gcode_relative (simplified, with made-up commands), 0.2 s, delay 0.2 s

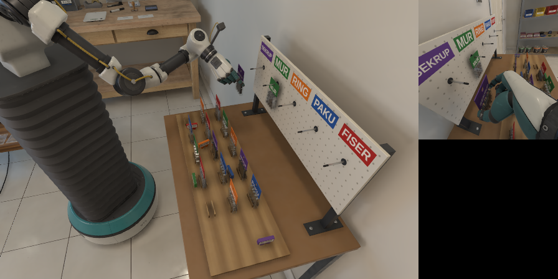R 478 -613 229, 54 -45 -71, -64 -77 0, 39, tips 15 10 125, 15 83 125, 6 45 63, -10 42 56, -22 41 51. Base. Camera -253 -1008 716, 56 42 -71, 60 -80 -1

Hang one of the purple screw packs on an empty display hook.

G91 G1 X2.8 Y-1.9 Z0.5 A0.0 B0.0 C0.0 S23.3
